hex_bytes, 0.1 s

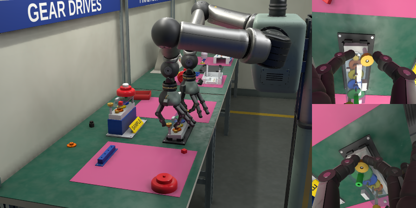R 148 560 1579, 1 100 2, 77 1 -64, 4, tips 0 -17 146, 23 87 141, 0 5 144, -23 78 145. L 51 559 1406, 0 100 -3, -96 1 30, 32, tips 0 25 145, 23 -103 129, 0 -24 147, -23 -100 132. Base. Camera 642, 0 32 95, 100 1 0

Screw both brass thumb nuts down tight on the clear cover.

8237F5804800800800F9C8007CC81380080080080083B81A8008008008297FD7FA800800800DE9800800800800800800800800800800800800800800800
